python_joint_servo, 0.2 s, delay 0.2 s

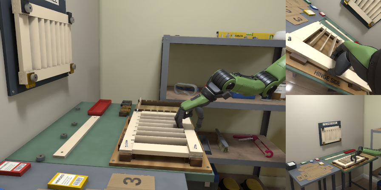R joints 31 31 68 -72 43, 600 -494 51, 3 -4 -100, 61 -79 5, 39, tips 14 15 124, 24 69 126, 6 69 125, -10 44 55. Torso joints 734. Base. Camera 1304 -88 364, -71 -66 -23, -68 73 4
arm.servo_j([0.536, 0.539, 1.193, -1.251, 0.751])
arm.gripper.move(0.039)
arm.move_thumb(0.014, 0.015, 0.124)
arm.move_index(0.024, 0.069, 0.126)
arm.move_middle(0.006, 0.069, 0.125)
arm.move_ring(-0.010, 0.044, 0.055)
torso.move(0.734)
base.move(0.000, 0.000, 0.000)

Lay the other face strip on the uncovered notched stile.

arm.gripper.move(0.049)
arm.move_thumb(0.015, 0.014, 0.124)
arm.move_index(0.024, 0.079, 0.126)
arm.move_middle(0.006, 0.078, 0.125)
arm.move_ring(-0.010, 0.042, 0.061)
